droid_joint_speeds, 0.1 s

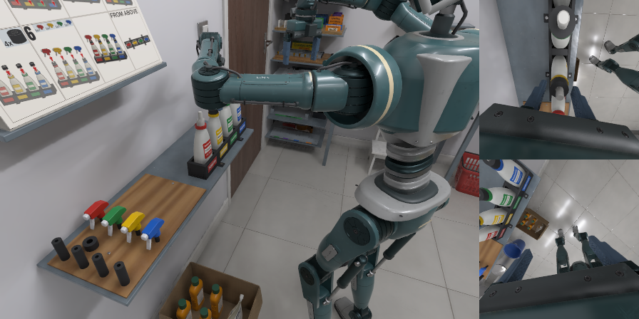R joints 114 2 -88 78 -67 97 -101, 411 69 355, 0 0 -100, 0 -100 0, 110. L joints 85 58 -79 86 87 -98 -33, 503 361 208, -1 1 -100, -87 -49 0, 48. Torso joints 480. Base. Camera -356 733 611, 72 -40 -56, -48 -87 1

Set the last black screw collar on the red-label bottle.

[0.00, 0.00, 0.00, -0.01, 0.00, 0.00, 0.00, 0.00, 0.22, -0.02, 0.14, 0.06, 0.11, -0.34, 0.10, 0.54, 0.000, 0.000, 0.000, 0.00]
